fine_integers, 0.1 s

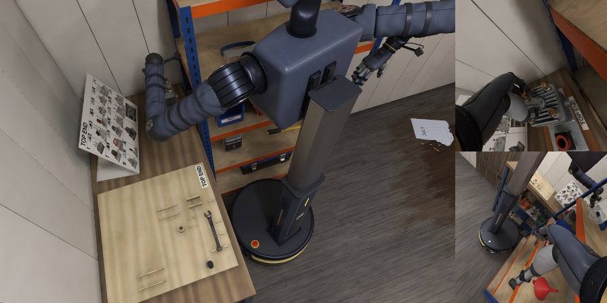R 17 -467 242, 0 0 -100, 13 99 0, 96, tips 15 -12 123, 21 106 124, 4 106 125, -13 107 122, -28 104 102. L 617 253 200, 0 0 -100, -99 11 0, 16, tips 15 -24 125, 15 -70 125, 5 -40 64, -10 -38 59, -21 -38 54. Base. Camera -417 558 1135, 47 -30 -83, -58 -81 -4
1672,-46673,24221,-2068,-31329,-52,9600,1497,-1198,12308,2110,10568,12423,397,10621,12529,-1253,10671,12162,-2811,10439,10221,61653,25309,19976,-20967,23375,19,1636,1492,-2359,12482,1545,-6955,12530,539,-4034,6397,-1009,-3755,5895,-2109,-3755,5401,0,0,0

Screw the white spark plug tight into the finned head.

1666,-46668,24224,-2069,-31328,-57,9600,1493,-1193,12310,2112,10562,12425,393,10616,12531,-1256,10666,12164,-2812,10435,10223,61594,25376,19667,-20967,23375,19,1626,1479,-2371,12481,1543,-6944,12530,536,-4041,6401,-1030,-3772,5897,-2080,-3748,5458,8,6,0
